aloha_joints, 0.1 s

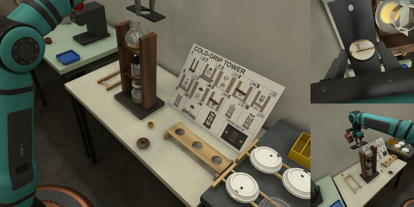R joints 6 15 65 0 99 -78, 791 -73 414, 1 0 -100, -95 31 -1, 58. Base. Camera -48 -600 804, 65 37 -67, 50 -87 0
[0.102, 0.259, 1.140, 0.004, 1.732, -1.360, 0.53, 0.000, 0.000, 0.000]

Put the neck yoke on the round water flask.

[0.161, 0.198, 1.200, -0.002, 1.735, -1.418, 0.44, 0.000, 0.000, 0.000]
